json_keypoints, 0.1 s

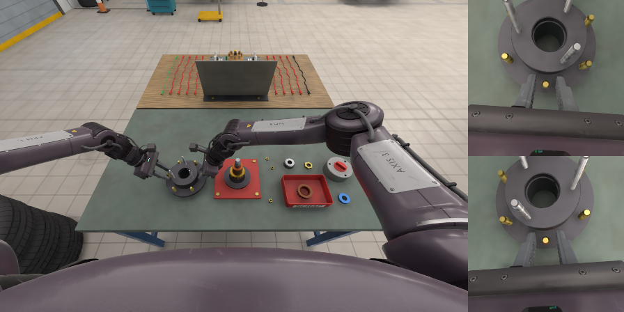R 472 137 62, -1 50 -87, 100 2 0, 30. L 469 285 62, 0 -50 -87, -100 -1 1, 30. Base. Head 0 55. Camera 129 3 684, 57 0 -82, 0 -100 0
{"right": {"points": [472.9, 77.6, 166.4, 446.6, 136.7, 62.4, 496.5, 137.7, 62.2]}, "left": {"points": [469.3, 345.4, 166.3, 444.4, 285.2, 62.5, 494.0, 285.6, 62.2]}, "base": [0.0, 0.0, 0.000], "head": [-0.001, 0.961]}

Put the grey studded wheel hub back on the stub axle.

{"right": {"points": [472.3, 77.7, 152.8, 446.1, 137.0, 48.8, 496.0, 137.9, 48.7]}, "left": {"points": [467.8, 345.5, 152.2, 444.3, 284.9, 48.3, 493.9, 285.8, 48.4]}, "head": [0.001, 0.962]}
